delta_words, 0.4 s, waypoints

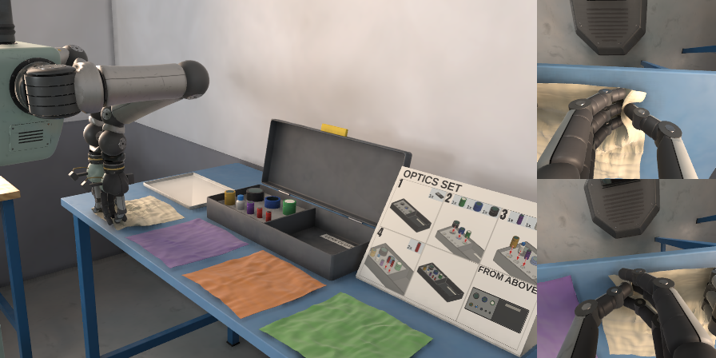R -437 619 1539, 0 100 -1, -63 0 78, 0, tips 0 -2 142, 23 -1 143, 0 14 148, -23 -1 143. L -519 626 1661, 0 100 -1, -62 0 78, 0, tips 0 5 142, 23 -10 146, 0 -12 146, -23 -9 145. Base. Camera 647, 1 30 95, 100 -2 0

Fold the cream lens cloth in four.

R right 3 up 9 away 2 open 1t500509496i500500500m500486494r500500500 L right 1 up 17 tipright 1t500497499i500503499m500505498r500502499 B500500500
